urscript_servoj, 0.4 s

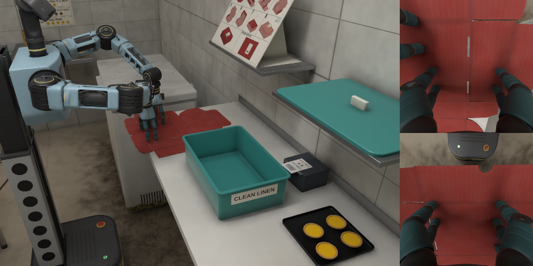R joints 85 23 -102 98 83 -77 -17, 431 -40 865, 0 0 -100, -5 100 0, 102, tips 18 -59 131, 19 59 131, -19 59 131, -19 -59 132. L joints 104 20 -127 87 -74 60 151, 500 97 865, 1 0 -100, -5 100 0, 102, tips 19 59 131, 19 -59 131, -19 -59 131, -19 59 131. Torso joints 697. Base. Camera 209 -1389 1602, 29 83 -48, 94 -34 -1
servoj([1.4864, 0.4084, -1.7771, 1.7171, 1.4537, -1.3481, -0.2947]) # right
rq_move(22) # right
set_thumb([0.018, -0.059, 0.131]) # right
set_index([0.019, 0.059, 0.131]) # right
set_middle([-0.019, 0.059, 0.131]) # right
set_ring([-0.019, -0.059, 0.132]) # right
servoj([1.8094, 0.3520, -2.2089, 1.5158, -1.2855, 1.0431, 2.6386]) # left
rq_move(22) # left
set_thumb([0.019, 0.059, 0.131]) # left
set_index([0.019, -0.059, 0.131]) # left
set_middle([-0.019, -0.059, 0.131]) # left
set_ring([-0.019, 0.059, 0.131]) # left
set_torso([0.697])
set_base([0.000, 0.000, 0.0000])

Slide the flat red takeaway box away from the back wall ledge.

servoj([1.4802, 0.4102, -1.7808, 1.7286, 1.4451, -1.3423, -0.2747]) # right
rq_move(23) # right
set_ring([-0.019, -0.059, 0.131]) # right
servoj([1.8107, 0.3583, -2.2135, 1.5338, -1.2931, 1.0353, 2.6411]) # left
set_thumb([0.018, 0.059, 0.131]) # left
set_middle([-0.019, -0.060, 0.131]) # left
